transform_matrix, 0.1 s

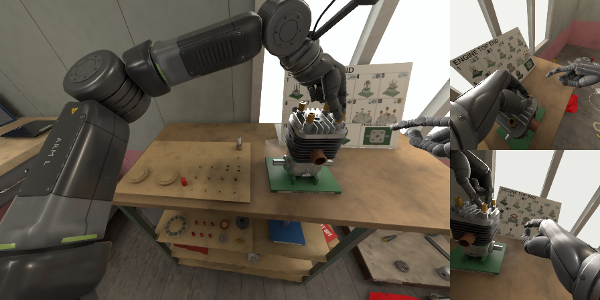R 528 -193 179, 29 49 -82, 92 9 38, 0, tips 33 78 94, 29 110 121, 5 40 64, -10 38 59, -22 37 55. L 548 -53 244, -15 -48 -86, -95 32 -2, 0, tips 15 -38 124, 17 -54 125, 7 -45 64, -10 -43 56, -23 -41 51. Base. Head 25 30. Camera 167 37 410, 68 37 -64, 41 -91 -8
right matrix: -0.260 0.920 0.294 0.528 0.870 0.091 0.485 -0.193 0.420 0.381 -0.823 0.179; gripper: 0.000; thumb: 0.033 0.078 0.094; index: 0.029 0.110 0.121; middle: 0.005 0.040 0.064; ring: -0.010 0.038 0.059; little: -0.022 0.037 0.055
left matrix: -0.283 -0.947 -0.148 0.548 -0.816 0.320 -0.482 -0.053 0.504 -0.015 -0.864 0.244; gripper: 0.000; thumb: 0.015 -0.038 0.124; index: 0.017 -0.054 0.125; middle: 0.007 -0.045 0.064; ring: -0.010 -0.043 0.056; little: -0.023 -0.041 0.051
base: 0.000 0.000 0.000
head: 0.435 0.525

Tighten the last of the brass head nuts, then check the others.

right matrix: -0.260 0.920 0.294 0.528 0.869 0.090 0.486 -0.193 0.421 0.381 -0.823 0.179; thumb: 0.032 0.078 0.094; ring: -0.010 0.037 0.059
left matrix: -0.279 -0.948 -0.154 0.548 -0.820 0.319 -0.475 -0.053 0.499 -0.006 -0.867 0.243; thumb: 0.015 -0.031 0.124; index: 0.016 -0.061 0.124; middle: 0.007 -0.043 0.072; ring: -0.010 -0.040 0.063; little: -0.022 -0.039 0.057
